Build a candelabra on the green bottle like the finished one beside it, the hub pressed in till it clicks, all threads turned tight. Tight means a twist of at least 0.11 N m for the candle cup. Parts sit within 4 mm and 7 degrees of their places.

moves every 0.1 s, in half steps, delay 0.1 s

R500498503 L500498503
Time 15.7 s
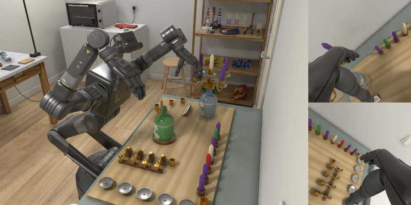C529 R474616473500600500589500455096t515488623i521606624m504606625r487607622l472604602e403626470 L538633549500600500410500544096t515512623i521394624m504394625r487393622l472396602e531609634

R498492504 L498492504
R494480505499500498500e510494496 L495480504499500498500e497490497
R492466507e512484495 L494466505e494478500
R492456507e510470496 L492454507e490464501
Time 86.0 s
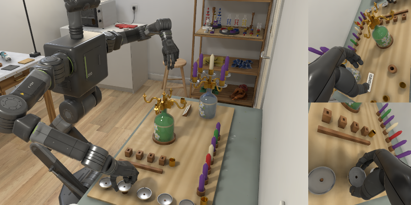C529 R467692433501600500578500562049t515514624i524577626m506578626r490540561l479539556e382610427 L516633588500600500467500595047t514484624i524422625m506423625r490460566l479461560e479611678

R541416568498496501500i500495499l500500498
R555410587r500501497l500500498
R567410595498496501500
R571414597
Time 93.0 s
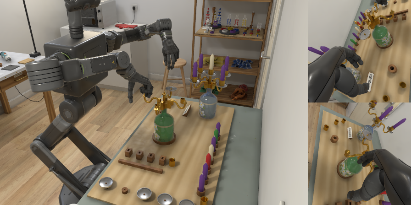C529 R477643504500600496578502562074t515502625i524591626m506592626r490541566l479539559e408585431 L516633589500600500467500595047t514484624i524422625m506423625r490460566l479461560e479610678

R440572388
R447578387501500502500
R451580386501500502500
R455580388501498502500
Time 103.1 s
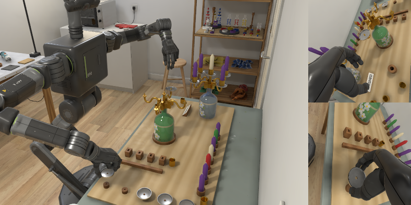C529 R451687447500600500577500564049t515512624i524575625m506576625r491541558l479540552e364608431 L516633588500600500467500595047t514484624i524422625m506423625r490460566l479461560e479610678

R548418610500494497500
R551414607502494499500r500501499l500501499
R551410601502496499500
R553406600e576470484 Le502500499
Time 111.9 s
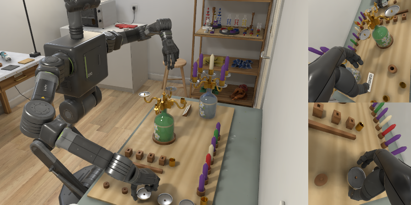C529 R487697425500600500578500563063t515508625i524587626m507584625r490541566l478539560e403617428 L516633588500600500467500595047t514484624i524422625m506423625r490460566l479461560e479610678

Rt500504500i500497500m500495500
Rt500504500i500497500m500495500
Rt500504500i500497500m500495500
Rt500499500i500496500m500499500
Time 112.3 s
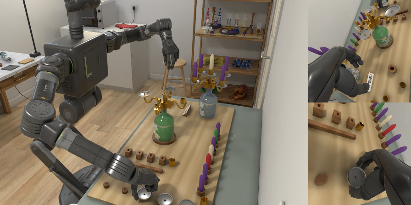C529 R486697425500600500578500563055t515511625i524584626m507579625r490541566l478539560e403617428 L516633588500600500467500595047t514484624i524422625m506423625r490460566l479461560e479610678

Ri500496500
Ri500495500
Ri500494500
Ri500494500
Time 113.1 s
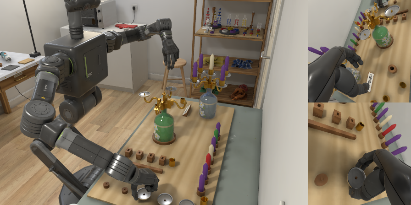C529 R486697425500600500578500563051t515511624i524576626m507577625r490541566l478539559e403616428 L516633588500600500467500595047t514484624i524422625m506423625r490460566l479461560e479610678

R498478501t501512499r500500497l501501497e496484498
R501468504t501513499i499492499m500493499r500500497
R507452529r500500497l500500498
R513438558r500500497l500500498
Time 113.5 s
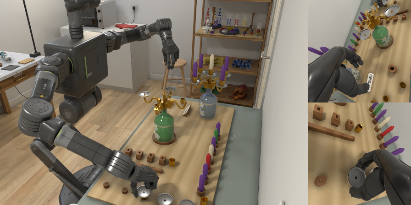C529 R487692425500600500578500563049t515512624i524575626m507576625r490541562l479540556e402613427 L516633588500600500467500595047t514484624i524422625m506423625r490460566l479461560e479610678

R522420587
R527410604i500493499r500500497l500501498e496456498
R531404611e511454501
R532402610e521456503
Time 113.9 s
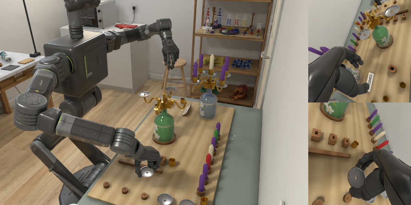C529 R490679440500600500578500563049t515512624i524575626m507576625r490540559l479540554e400607427 L516633588500600500467500595047t514484624i524422625m506423625r490460566l479461560e479610678

R535402607r500501498l500501498e529456506
R534398606e540452510
R535396605e548448516
R535400605r499501499e555446521
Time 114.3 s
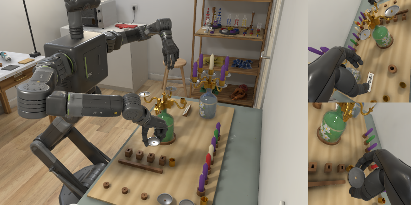C529 R498657464500600500578500563049t515512624i524575626m507576625r490541557l478541551e408595429 L516633588500600500467500595047t514484624i524422625m506423625r490460566l479461560e479610678

R537400606e556444525
R536402609e563442533
R536412614e571442542
R535424623e572440549
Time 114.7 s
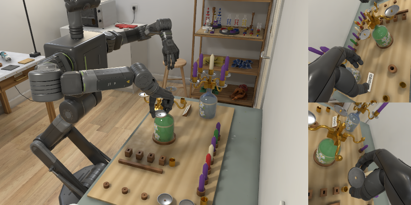C529 R505638485500600500578500563049t515512624i524575626m507576625r490542556l478542551e420584435 L516633588500600500467500595047t514484624i524422625m506423625r490460566l479461560e479610678

R532452628e577446558
R527478628e574456560
R516500603
R505512570
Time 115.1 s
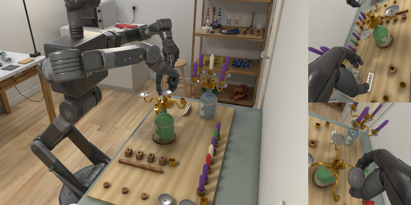C529 R511630508500600500578500563049t515512624i524575626m507576625r490542556l478542551e431576444 L516633589500600500467500595047t514484624i524422625m506423625r490460566l479461560e479610678

R500512534
R498504510
hold
hold
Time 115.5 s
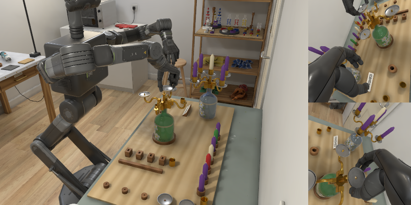C529 R512632517500600500578500563049t515512624i524575626m507576625r490542556l478542551e437574449 L516633589500600500467500595047t514484624i524422625m506423625r490460566l479461560e479610678

hold
hold
hold
R496498495
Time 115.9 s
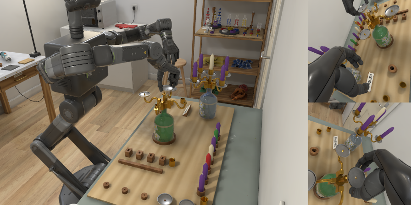C529 R512631517500600500578500563049t515512624i524575626m507576626r490542556l478542551e437574449 L516633589500600500467500595047t514484624i524422625m506423625r490460566l479461560e479610678

hold
hold
hold
R497500500
R494502502
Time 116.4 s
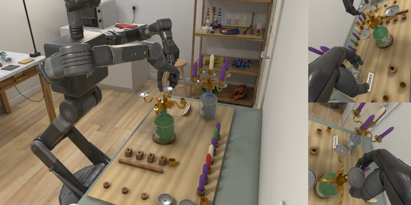C529 R512631517500600500578500563049t515512624i524575626m507576625r490542556l478542551e436575448 L516633589500600500467500595047t514484624i524422625m506423625r490460566l479461560e479610678

R491502505499500498500
R488502505497500497500
R488504505
R490504506499500498500
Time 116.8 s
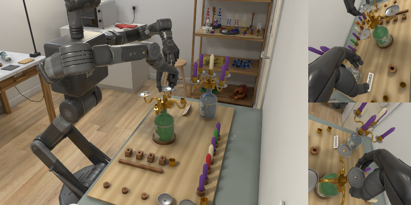C529 R510633518501600499578499563049t515512624i524575626m507576626r490542556l478542551e436574449 L516633589500600500467500595047t514484624i524422625m506423625r490460566l479461560e479610678

R491504505499500498500
R490504506497500497500
R490504504
R493504504
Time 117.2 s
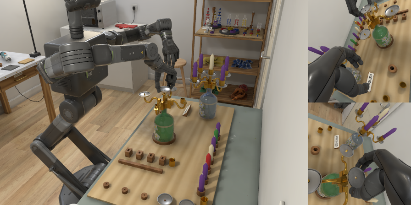C529 R509634520503600498578499563049t515512624i524575626m507576626r490542556l478542551e436573449 L516633589500600500467500595047t514484624i524422625m506423625r490460566l479461560e479610678

R494504500
R497506500
R497508497
R499510498
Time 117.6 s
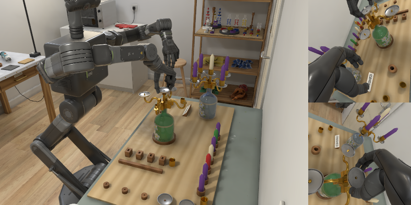C529 R509635520503600498578499563049t515512624i524575626m507576626r490542556l478542551e436573449 L516633589500600500467500595047t514484624i524422625m506423625r490460566l479461560e479610678

R497510497
R499508498
R499508498
hold
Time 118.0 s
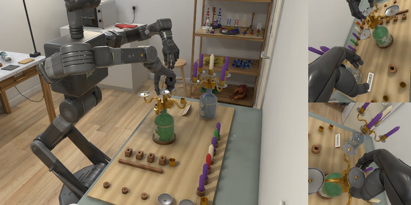C529 R509637520503600498578499563049t515512624i524575626m507576625r490542556l478542551e437574449 L516633589500600500467500595047t514484624i524422625m506423625r490460566l479461560e479610678

hold
R496498498
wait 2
Rt501507500i499497500m500497499
Rt499500500i500499500m500499500
R499496498t500499500i500501500m500501500
R499494498t500499500i500502500m500502500
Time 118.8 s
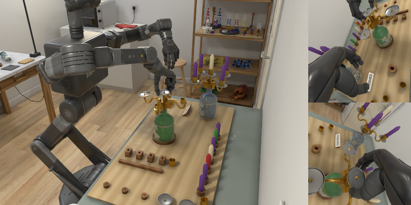C529 R509638520503600498578499563051t515510624i524576626m507577626r490542556l478542551e437574449 L516633589500600500467500595047t514484624i524422625m506423625r490460566l479461560e479610678

R497486500t500499500i500503500m500503500e495486504
R498476494500502500500t500498500i500503500m500503500e494488502
R507468475500508500500t500493500i500511500m500510500r500500503l500499501e486488496
R518466447500516500500t500491500i500513500m500512500r500499504l501498505
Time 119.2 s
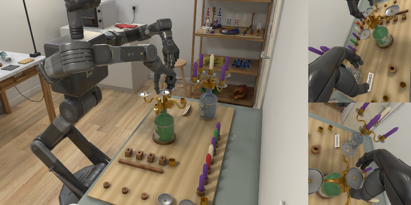C529 R509634518503600498579499562059t515507624i524581626m507582626r490542557l478541551e435572449 L516633589500600500467500595047t514484624i524422625m506423625r490460566l479461560e479610678

R528478410500530500500t500494500r500498508l500499504
R531500380501542502500t500499500l500499503
R528528367501552502500i499501500l500500502e468508475
R522548367500556500500r500500502e470508478
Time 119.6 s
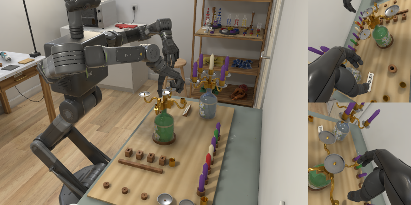C529 R515632500501600498590500543074t515502624i524591626m507591626r490540564l478540556e431573445 L516633589500600500467500595047t514484624i524422625m506423625r490460566l479461560e479610678

R516562372500558500500l501500502e479512482
R513572375500558500500r500500501e486526481
R510576380500560500500l500500502e490544477
R508582379500562500500
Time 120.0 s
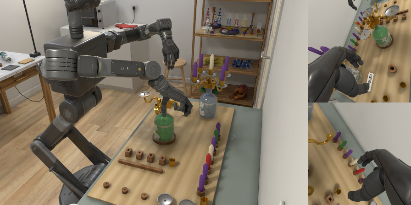C529 R519647472500600498600500500074t514502624i523591626m507591626r490540566l479540558e426579440 L516633589500600500467500595047t514484624i524422625m506423625r490460566l479461560e479610678

R508582381502564499500l500500501e503558482
R507582383499566498500e509562486
R507582383499570498500e515558493
R508580381499570498500e525548505
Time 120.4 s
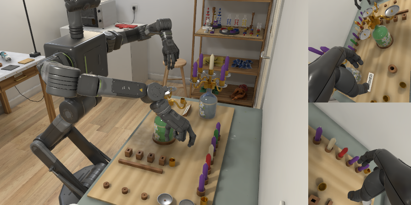C529 R521664449499600499590500456074t515502624i523591626m507591626r490540566l478540559e427590437 L516633588500600500467500595047t514484624i524422625m506423625r490460566l479461560e479610678

R510580383502572499500e537548513
R510578383502572499500e547548520
R510576383499564498500
R511574385499550498500
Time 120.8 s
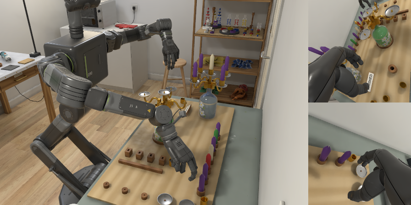C529 R523680425499600500559501419074t515502624i523591626m507591626r490540566l478540559e435600440 L516633588500600500467500595047t514484624i524422625m506423625r490460566l479461560e479610678

R511564403499530498500
R509552428
R504540462
R502530487
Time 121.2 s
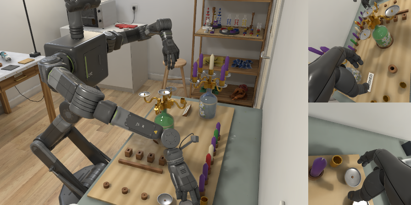C529 R524692409500600500548500412074t515502624i523591626m507591626r490540566l478540559e441611444 L516633588500600500467500595047t514484624i524422625m506423625r490460566l479461560e479610678

R500516500
hold
hold
hold
hold
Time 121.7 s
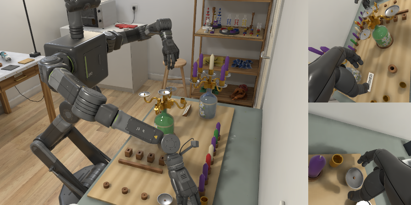C529 R525694409500600500548500412074t515502624i523591626m507591626r490540566l478540559e442613445 L516633588500600500467500595047t514484624i524422625m506423625r490460566l479461560e479610678

hold
R500498503
hold
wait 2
R497506500t500503500i500499500m500497500
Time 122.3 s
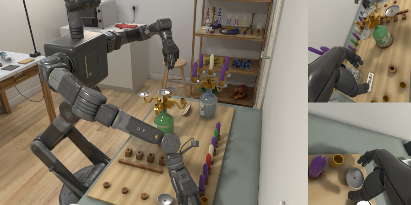C529 R525694410500600500548500412074t515502624i523591626m507591626r490540566l478540559e442613445 L516633588500600500467500595047t514484624i524422625m506423625r490460566l479461560e479610678

R499512498t500505500i500497500m500495500
R499512498
R499508498t500504500i500497500m500495500
Rt500504500i500497500m500495500
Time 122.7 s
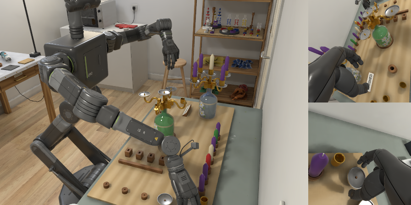C529 R525697409500600500548500412065t515507624i523588626m507586626r490540566l478540559e442615446 L516633588500600500467500595047t514484624i524422625m506423625r490460566l479461560e479610678

Rt500504500m500495500
Rt500504500i500497500m500495500
Rt500504500i500497500m500494500
Rt500504500i500497500m500494500
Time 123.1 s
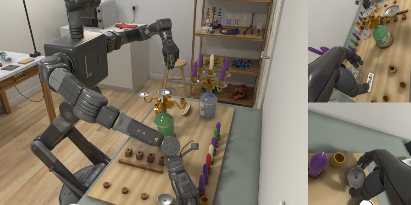C529 R525697409500600500548500412056t515511624i523585626m507580626r490540566l478540559e442615446 L516633588500600500467500595047t514484624i524422625m506423625r490460566l479461560e479610678

Rt500504500i500496500m500498500
Rt500499500m500500499
Ri500496500
Ri500495500
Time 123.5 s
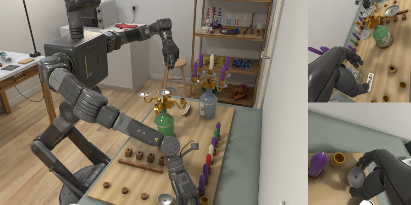C529 R525697409500600500548500412053t515511624i523580626m507579625r490540566l478540559e442615446 L516633588500600500467500595047t514484624i524422625m506423625r490460566l479461560e479610678

Ri500495500
Ri500494499
R497496500t500501500i500499499
R497492500t501506500i500498500m500498500
